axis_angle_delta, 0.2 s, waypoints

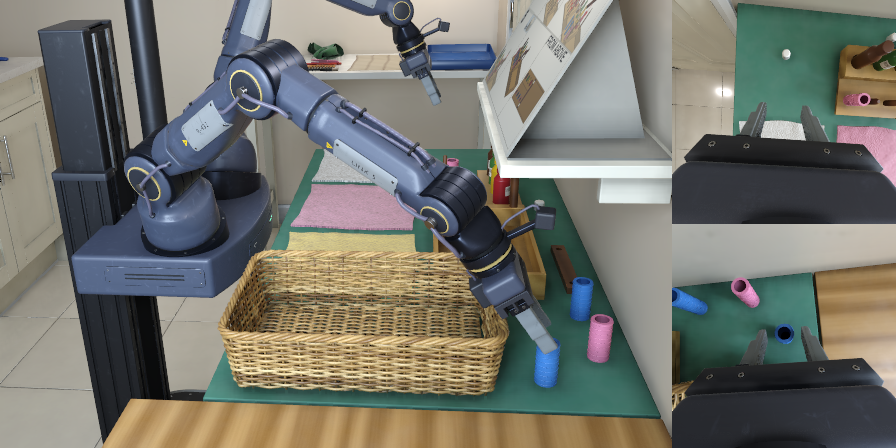R 670 -498 79, 56 1 -83, 1 -100 0, 49. L 522 432 175, 42 0 -91, 0 -100 0, 49. Base. Camera 523 -1398 611, -13 91 -39, 99 12 -4

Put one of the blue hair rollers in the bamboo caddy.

right position: 0.2 0.0 -0.5; rotation: -0.15 0.99 0.00 0.8
left position: 0.0 0.0 0.0
base: 0.0 0.0 0.0
